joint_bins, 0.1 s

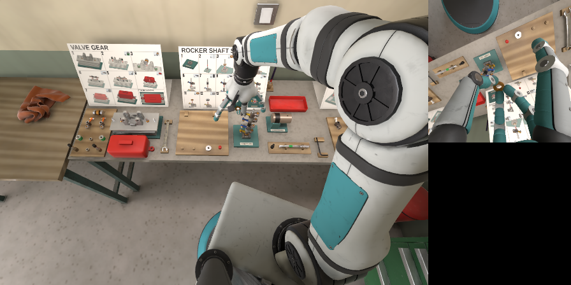R joints -36 19 112 1 50 2, 448 290 1084, -1 1 -100, 83 56 0, 17, tips 0 -17 145, 89 -29 145, 9 12 146, -10 13 145, -90 -29 145. Torso joints 780. Base. Camera -1 211 1705, 41 16 -90, 36 -93 0

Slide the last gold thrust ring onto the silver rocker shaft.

137 129 127 128 128 123 3 128 128 128 128 128 128 128 128 128 128 128 128 128 128 128 128 128 128 128
